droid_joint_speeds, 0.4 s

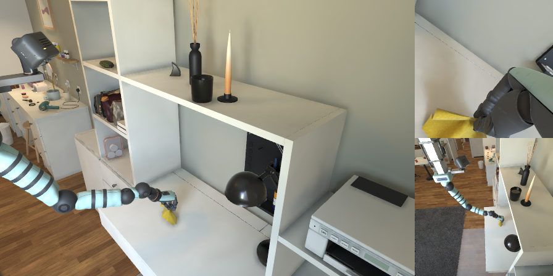R joints 21 24 64 -15 -41 -1, 630 -163 71, 17 -2 -98, 98 -10 17, 0, tips 14 36 126, 21 49 125, 5 48 125, -11 47 122, -28 48 110. Torso joints 342. Base. Camera -12 -1134 1056, 61 65 -45, 73 -68 0

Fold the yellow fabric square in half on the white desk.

[0.02, -0.10, 0.13, -0.03, -0.03, 0.01, 1.00, 0.000, 0.000, 0.000, 0.000, 0.000, 0.000, 0.000, 0.000, 0.000, 0.000, 0.000, 0.000, 0.000, 0.000, 0.000, 0.000, 0.000, 0.000, 0.000]
